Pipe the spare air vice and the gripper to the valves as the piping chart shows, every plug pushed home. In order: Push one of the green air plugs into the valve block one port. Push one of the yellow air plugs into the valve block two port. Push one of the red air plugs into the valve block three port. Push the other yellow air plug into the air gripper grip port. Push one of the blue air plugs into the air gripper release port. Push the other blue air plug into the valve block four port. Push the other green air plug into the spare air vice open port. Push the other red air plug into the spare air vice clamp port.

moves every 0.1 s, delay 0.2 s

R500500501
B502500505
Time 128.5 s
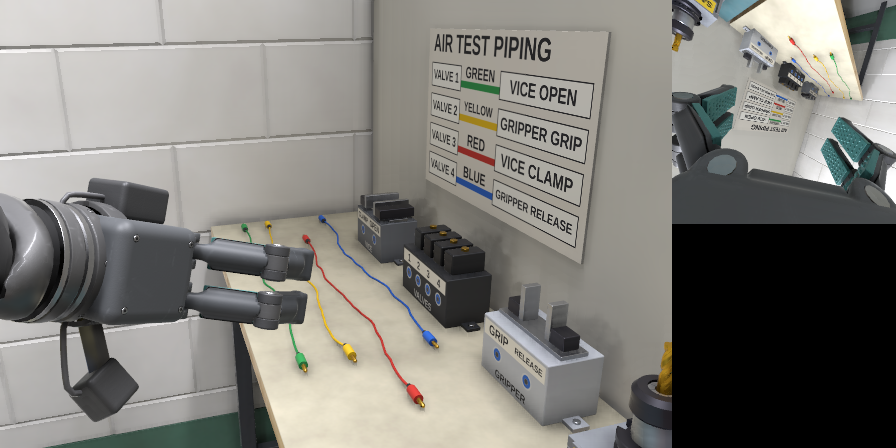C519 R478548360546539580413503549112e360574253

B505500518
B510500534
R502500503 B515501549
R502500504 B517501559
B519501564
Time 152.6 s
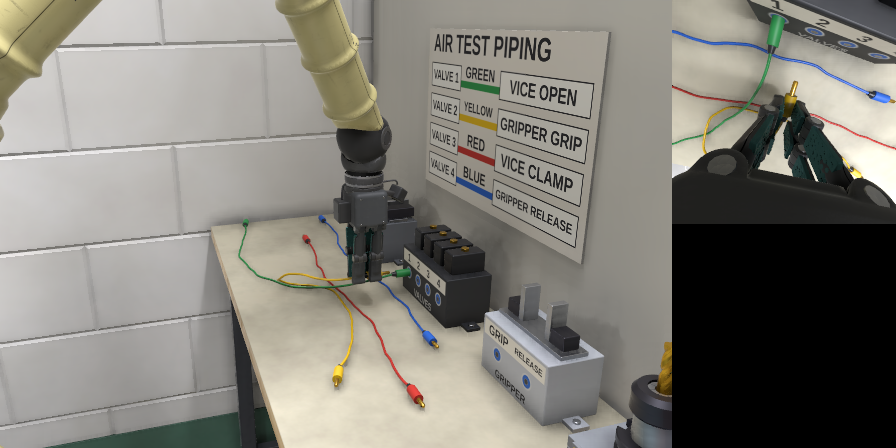C519 R509605495500600501529500404012e464455432

R502501497e501500499
Re501500500
R500500500
hold
hold
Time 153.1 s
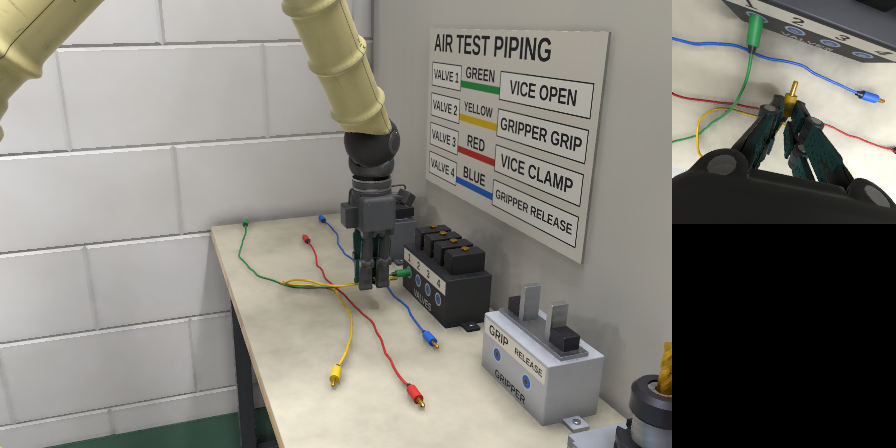C519 R511606492500600500529500404012e466456429

hold
hold
hold
hold
hold
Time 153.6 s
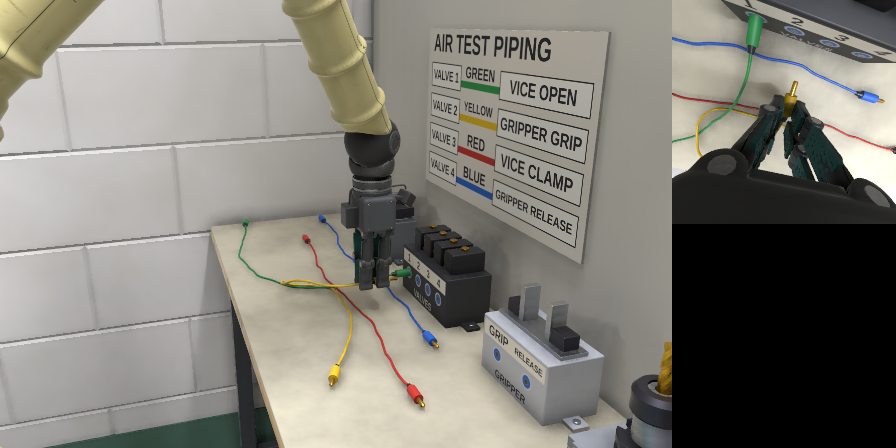C519 R511606492500600500529500404012e466456429

hold
hold
hold
R503502504
R507505508
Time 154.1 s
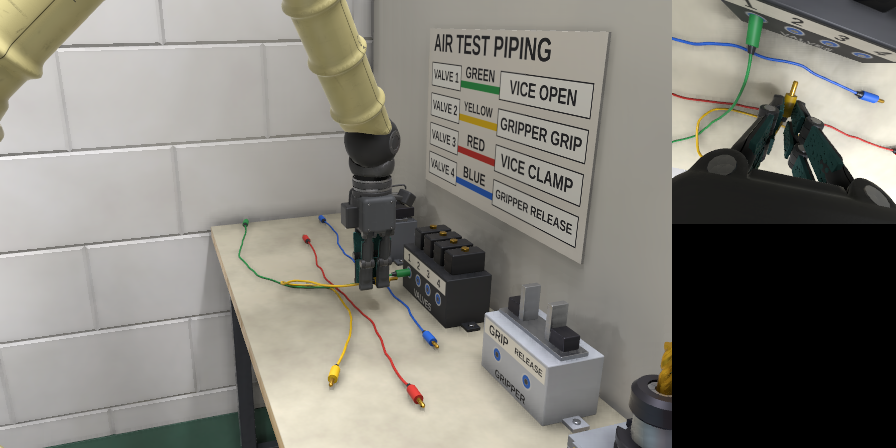C519 R511606492500600500529500404012e466456429

R510509512
R512510513
R514506511
R513503507
R510501504
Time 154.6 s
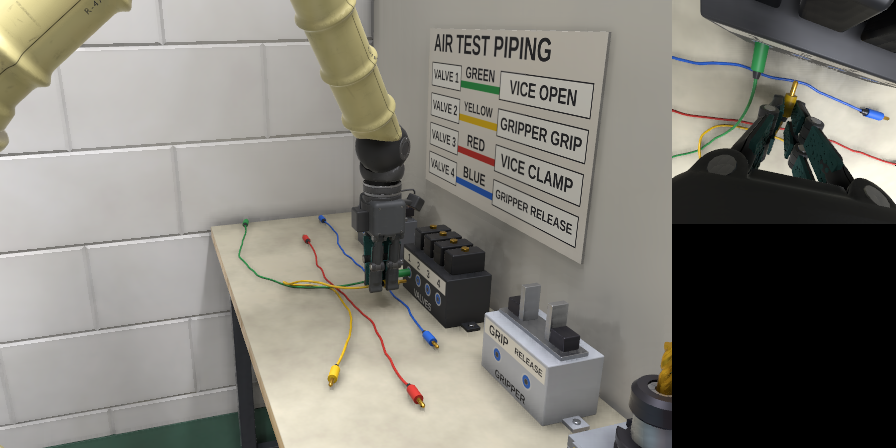C519 R516609497500600500529500404012e469460433

R509500503
R508500503
R509500503
R510500503
R511499504
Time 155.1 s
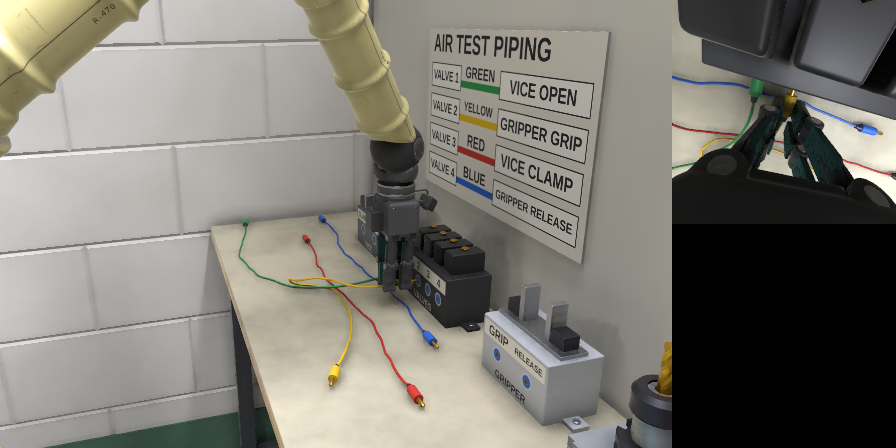C519 R522610499500600500529500404012e472464434

R510499504
R510500504
hold
hold
R503500502
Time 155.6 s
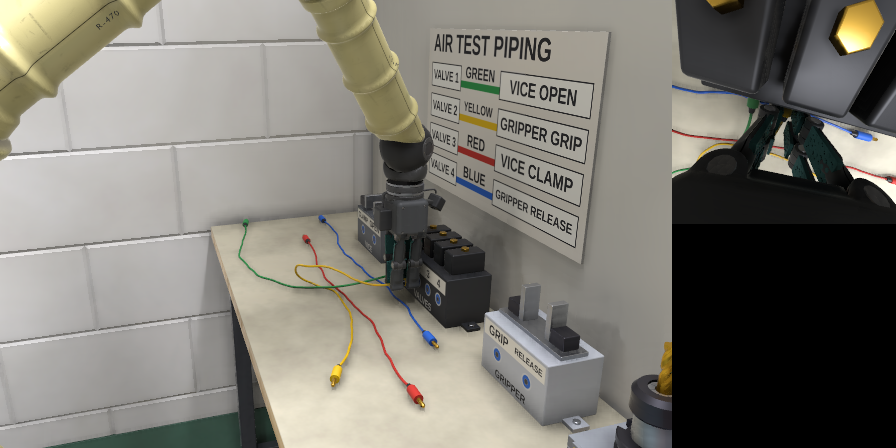C519 R525610500499600499529500404012e474466435

R501500501
R499500500
Re500499498
R499499500
hold
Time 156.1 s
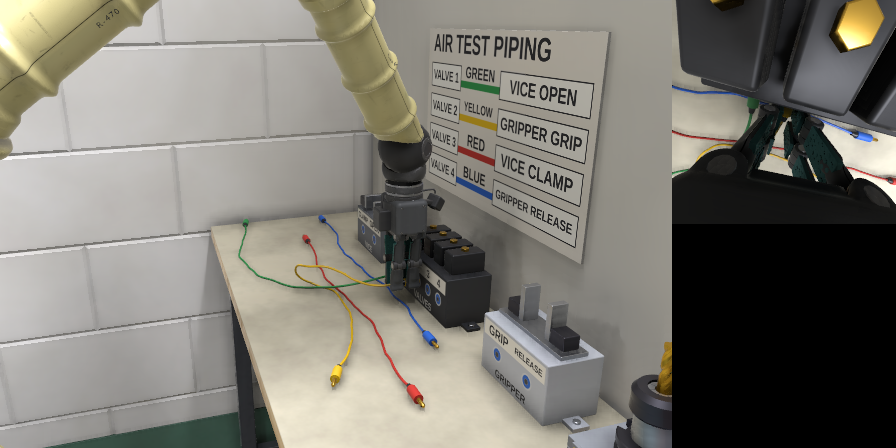C519 R525610500500600500529500404012e473466435

hold
R498499500500500500515
hold
hold
hold
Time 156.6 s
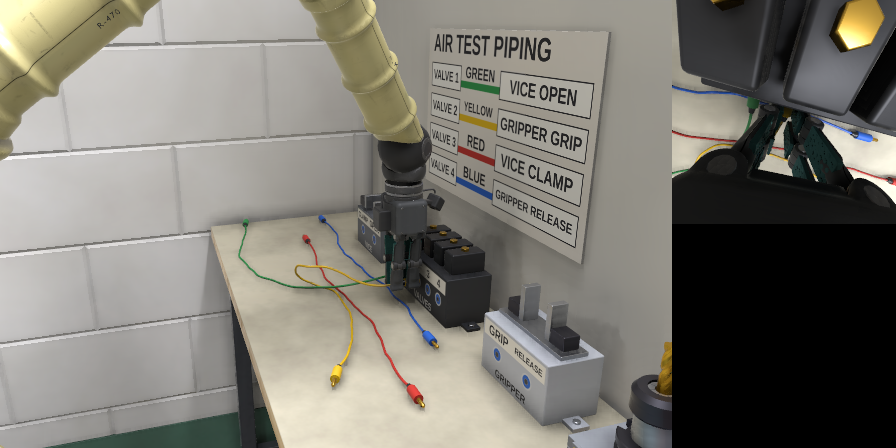C519 R525610500500600500529500404015e473466434

R499497500
R498491500
R493484498
R485479496
R481481489500501500523
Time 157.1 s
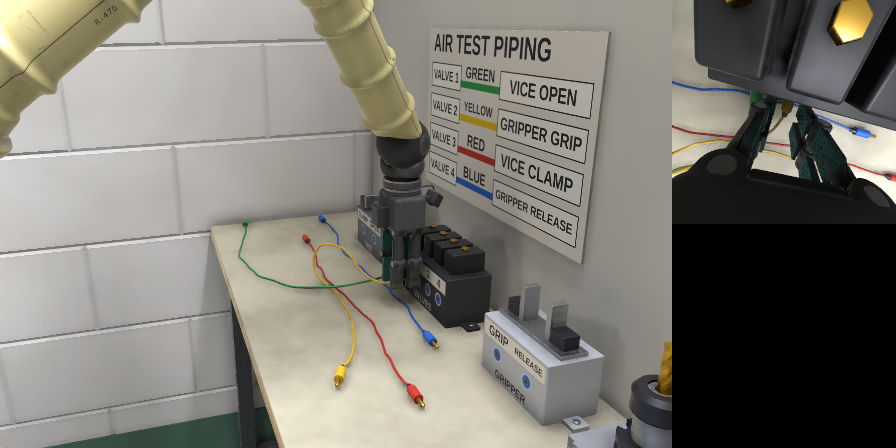C519 R524607500500600500529500404027e472464434

R483488478500503500500
R489495468500511500500e489484483
R496499462500521500500e489486486
R500501460499529500500e489488492
R501501462499533500500e488489498
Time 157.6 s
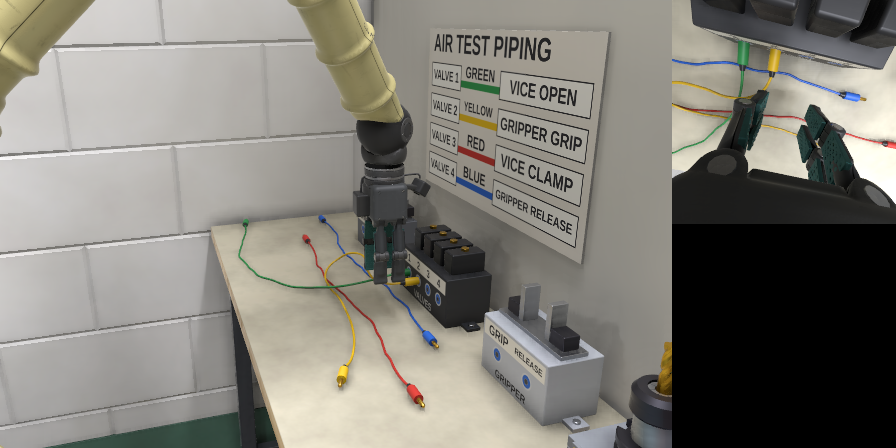C519 R516601488501600501517500401050e465454427

R502502464500534500500e489490501
R503502465500534500500
R503502464500533501500
R503501465500533500500
R502501464499534500500
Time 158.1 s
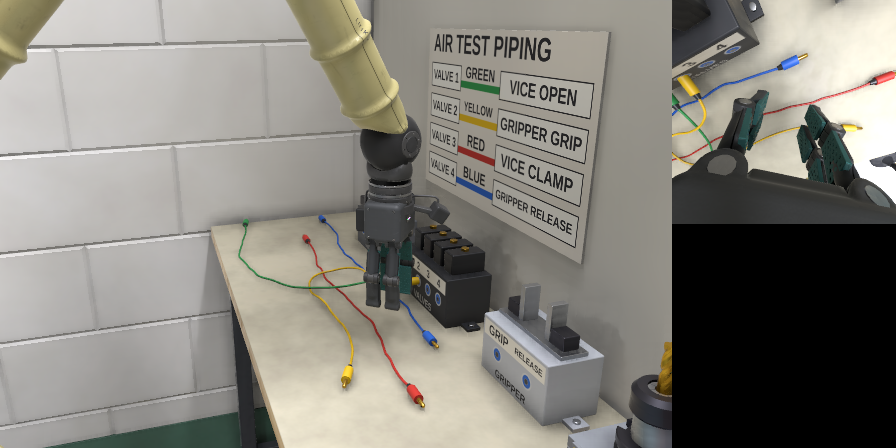C519 R517602468501600500455501411050e459448425

R502501464499534500500
R502502465499531500500
R503502465500528500500e498498496
R503502467500522500500e500498491
R502501470499514500500e501499491
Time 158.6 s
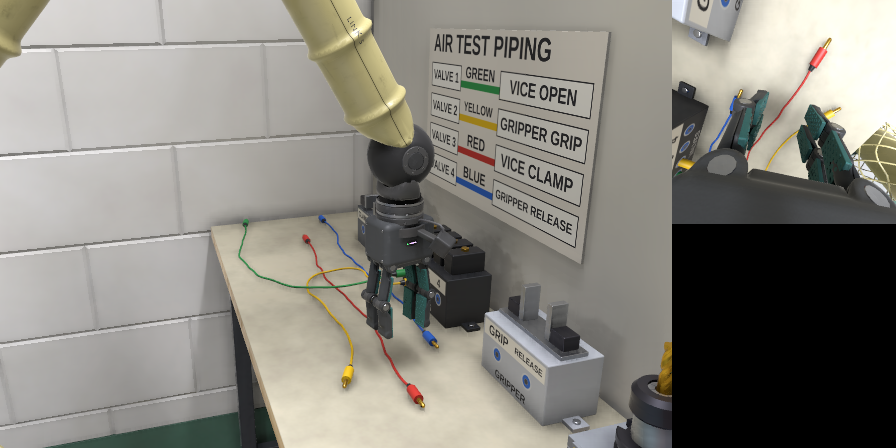C519 R519603448500600500411500455050e455445425

R501501477499507500500e501499492
R501501485
R500500492
R500500497
hold
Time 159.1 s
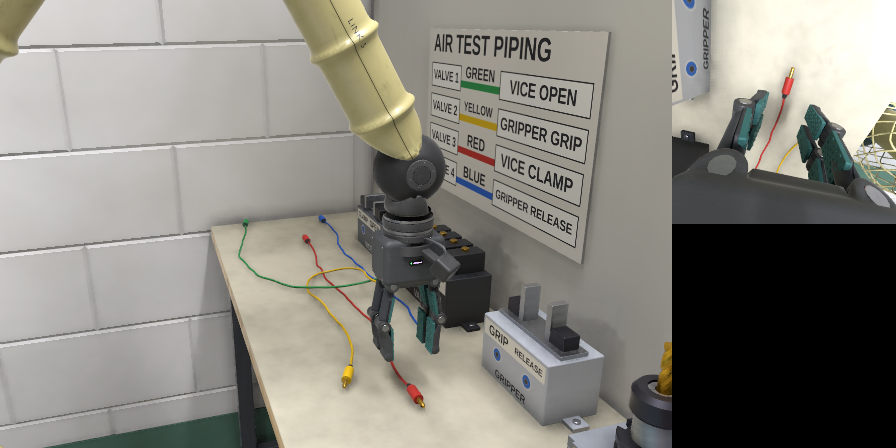C519 R520604435500600500404500473050e456445420

hold
hold
hold
R500504499500500500480
R501510498
R503518497
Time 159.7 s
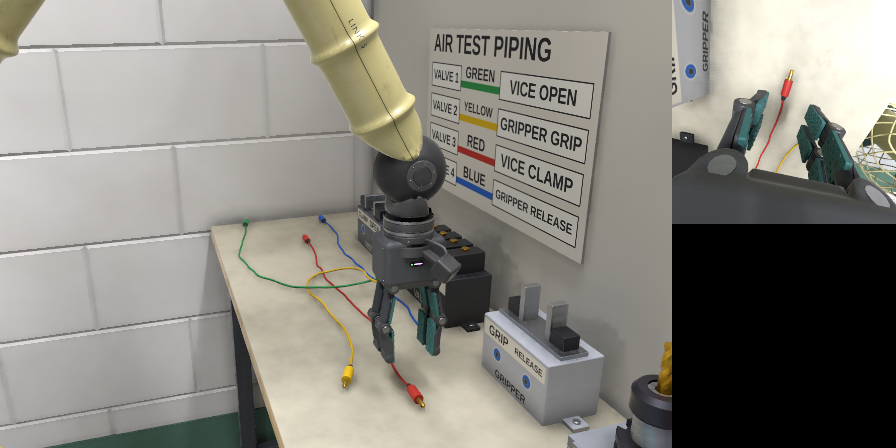C519 R520604434500600500404500472050e456445420

R504523496
R502523497
R501518498
R500512499
R499507500
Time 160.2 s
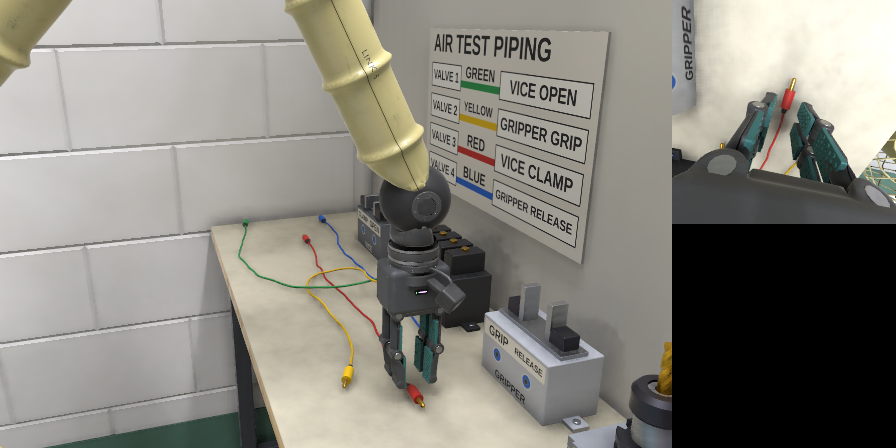C519 R521613433500600500404500472030e463451420

R499505500
R499503500
R500501500
hold
R500500500500500500470
